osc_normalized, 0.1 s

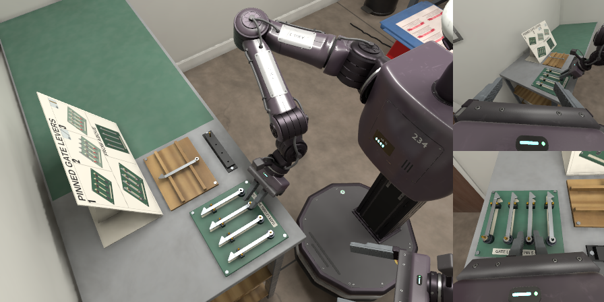R 458 -142 51, 67 9 -74, 14 -99 0, 20. L 434 175 308, 62 -70 -36, -78 -56 -27, 110. Base. Camera 661 210 951, -21 -50 -84, -87 48 -7

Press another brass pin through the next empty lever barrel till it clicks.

[0.000, 0.000, 0.000, 0.000, 0.000, 0.000, 0.61, 0.000, 0.000, 0.000, 0.000, 0.000, 0.000, -1.00, 0.000, 0.000, 0.000]
